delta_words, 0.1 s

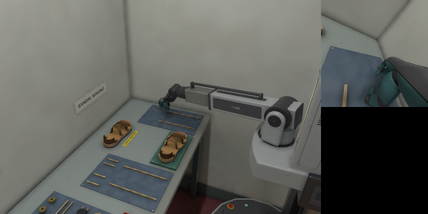R 17 911 1480, -1 100 -1, -49 0 87, 15, tips 17 24 104, 17 71 105, 7 36 87, -9 32 79, -18 32 70. Base. Camera 1758, 0 51 86, 100 0 0

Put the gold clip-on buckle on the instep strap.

R left 6 down 1 away 28 cw 14 close 1t500501500i499500500m500500500r500500500l501501500
